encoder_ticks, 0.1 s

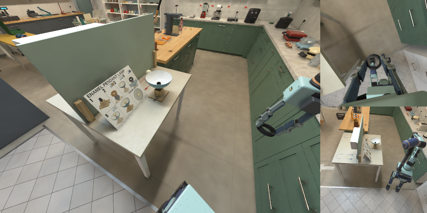R joints 18 4 31 101 -2 74 3, 429 79 326, 0 1 -100, 18 -98 -1, 49. Torso joints 394. Base. Head 48 47. Camera -27 194 670, 46 51 -73, 74 -67 0
2254,2098,2398,3202,2026,2895,2079,49,394,0,0,2048,2594,2583

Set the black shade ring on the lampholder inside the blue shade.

2254,2098,2399,3202,2026,2895,2079,41,394,56,-13,2120,2593,2584
